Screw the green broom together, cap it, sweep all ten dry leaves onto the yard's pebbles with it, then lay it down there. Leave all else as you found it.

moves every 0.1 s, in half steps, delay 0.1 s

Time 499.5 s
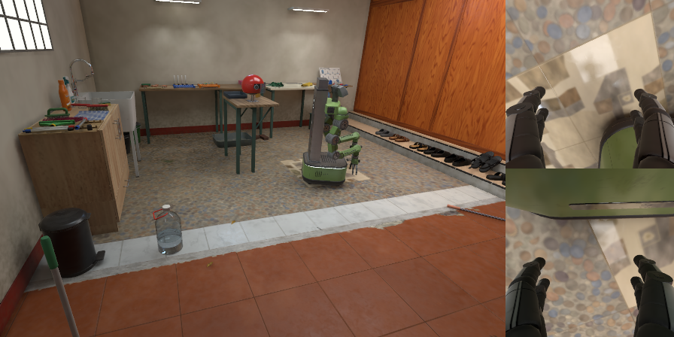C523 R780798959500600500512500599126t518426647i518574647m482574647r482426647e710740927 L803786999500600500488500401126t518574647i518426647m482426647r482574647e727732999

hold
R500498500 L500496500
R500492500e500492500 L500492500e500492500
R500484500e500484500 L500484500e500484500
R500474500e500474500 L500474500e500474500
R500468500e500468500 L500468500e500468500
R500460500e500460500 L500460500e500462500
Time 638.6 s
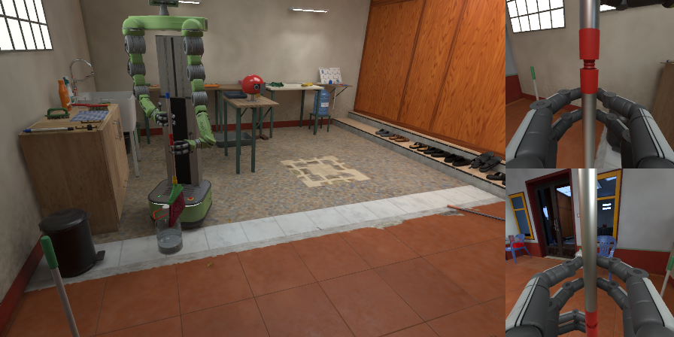C523 R383597654562501422422500438014t518485646i518516646m482516646r482485646e306575766 L383639653422500438438500578013t519513646i518484645m482485646r482514645e413578735

hold
R499498502500500500500
hold
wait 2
Rt500521490i500468482m500469484r500531483
Rt500509497i500486495m500486495r500514495
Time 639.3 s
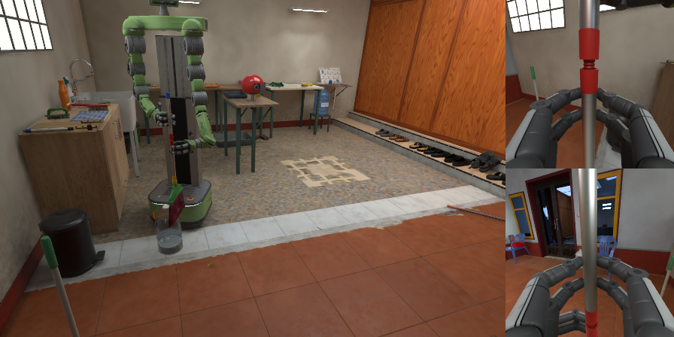C523 R383597654562501422422500438015t518485646i518516646m482516646r482485646e306575766 L383639653422500438438500578013t519513646i518484645m482485646r482514645e413578735

Rt500499500i500500501m500500501r500500501
Ri500501500m500501500r500499500
Rt500499499i500501499m500501499r500499499
Rt500499499i500502499m500502499r500499499
Rt500496500i500504500m500504500r500496500
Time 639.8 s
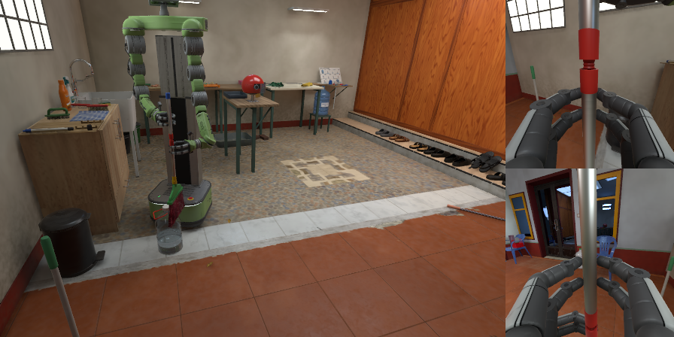C523 R383597653562501422422500438020t518482646i518518646m482518646r482482647e306575766 L383639653422500438438499578013t519513646i518484645m482485646r482514646e413578735

Rt500492500i500507500m500507500r500492500
Rt500494500
Rt500497500m500503500r500496500
Rt500498500i500503500m500503500r500498500
R498494503499496504500t500496500i500504500m500504500r500496500
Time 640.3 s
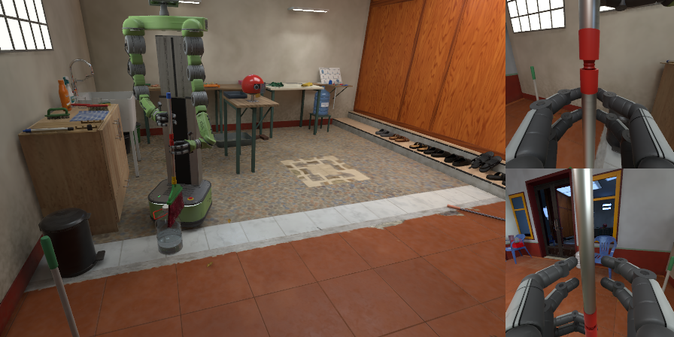C523 R383597653562501422422500438034t518475646i518525646m482525646r482475647e306575766 L383639653422500438438500578013t518513646i518484645m482485646r482514646e413578735

R497486500500492510500
R494476501500484520500
R493474500502480528500e505428486 Le500502500
R491472499504474535500i500501500e507418480 Le500502500
R492464497505470541500e510414473 Le500502500
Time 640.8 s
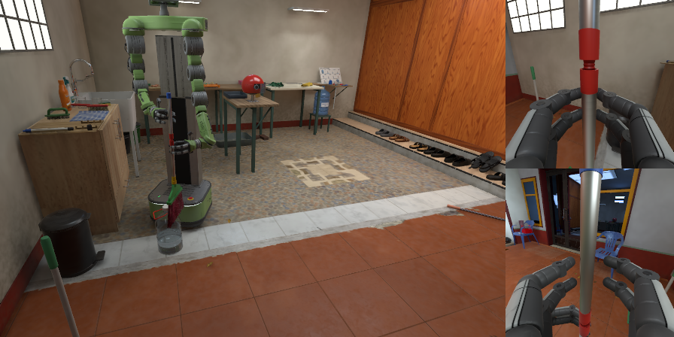C523 R383593653570512429430489429041t518471646i518528646m482528646r482471647e307565765 L383639653422500438438500578013t518513646i518484645m482485646r482514646e413578735

R491460496506468543500e509422470
R491460496506468546500e509444467 Le498500503
R491460496506468546500e511464461
R491460496506468546500e514474453
R492458494506468546500e517478446
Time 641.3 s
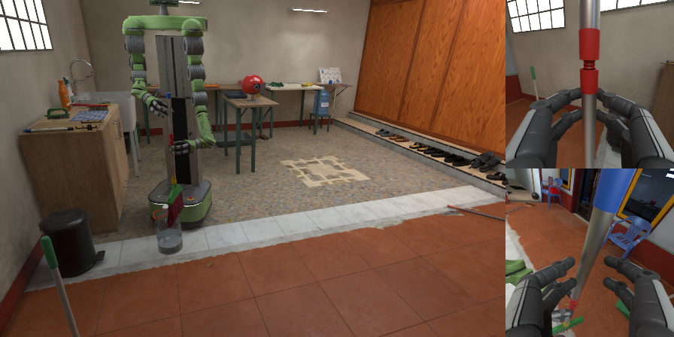C523 R381585653576544452461471413042t518471646i518529646m482528646r482471647e309549757 L383639653422500438438500578013t518513646i518484645m482485646r482514646e413578735

R495460494506468546500e521482436
R496460495506468546500e526480430 Le500498500
R498460496506466546500e530476423
R498460496506466546500e536470422
R500460497505466548500e540458423 Le500498500
